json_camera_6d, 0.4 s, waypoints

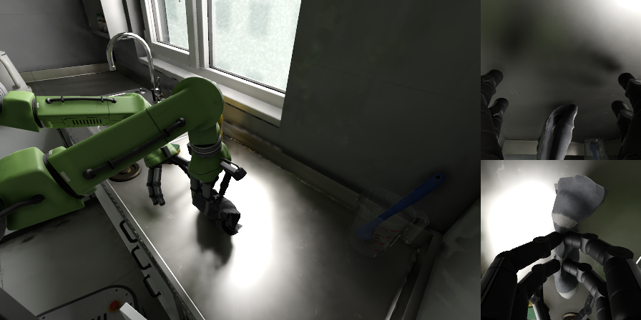R -64 74 549, 1 66 75, -57 62 -54, 1, tips 18 -5 146, 18 11 146, -18 9 147, -18 -8 147. L -196 85 692, 37 88 30, 56 -47 68, 126, tips 18 72 147, 18 -72 146, -18 -72 146, -18 72 146. Camera 513, 5 -81 -59
{"right": {"position": [-0.064, 0.074, 0.549], "rotation": [0.823, 0.420, -0.382, -0.567, 0.625, -0.537], "gripper": 0.001, "thumb": [0.018, -0.005, 0.146], "index": [0.018, 0.011, 0.146], "middle": [-0.018, 0.009, 0.147], "ring": [-0.018, -0.008, 0.147]}, "left": {"position": [-0.196, 0.085, 0.692], "rotation": [-0.739, 0.087, 0.668, 0.563, -0.466, 0.683], "gripper": 0.126, "thumb": [0.018, 0.072, 0.147], "index": [0.018, -0.072, 0.146], "middle": [-0.018, -0.072, 0.146], "ring": [-0.018, 0.072, 0.146]}}

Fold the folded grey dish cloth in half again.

{"right": {"position": [-0.070, 0.075, 0.546], "rotation": [0.785, 0.451, -0.425, -0.618, 0.610, -0.496], "gripper": 0.000, "thumb": [0.018, 0.005, 0.141], "index": [0.018, -0.004, 0.139], "middle": [-0.018, -0.009, 0.139], "ring": [-0.018, 0.011, 0.138]}, "left": {"position": [-0.196, 0.085, 0.692], "rotation": [-0.739, 0.087, 0.668, 0.563, -0.466, 0.683], "gripper": 0.126, "thumb": [0.018, 0.072, 0.147], "index": [0.018, -0.072, 0.146], "middle": [-0.018, -0.072, 0.146], "ring": [-0.018, 0.072, 0.146]}}
